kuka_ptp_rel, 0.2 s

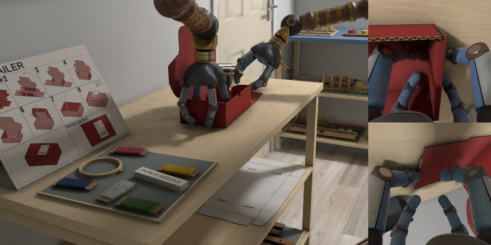R joints 97 49 -118 103 72 -41 -52, 589 -299 41, 47 53 -71, 35 62 70, 58, tips 0 -38 179, 40 0 179, 0 40 179, -40 0 179. L joints 31 67 -117 98 60 -74 37, 560 78 23, 0 9 -100, -75 66 6, 58, tips 0 40 179, 37 0 178, 1 -38 178, -39 0 179. Torso joints 504. Base. Camera -83 1254 485, 49 -81 -33, -86 -51 -5

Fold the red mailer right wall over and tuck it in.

R: PTP_REL {A1 0.01, A2 -0.14, A3 -0.12, A4 0.42, A5 -0.71, A6 -0.06, A7 0.73}
R: GRIP(61.6)
L: GRIP(73.4)
L: SET_index({index_x 1.0, index_y 0.0, index_z -0.1})
L: SET_middle({middle_x 0.0, middle_y -1.1, middle_z 0.9})
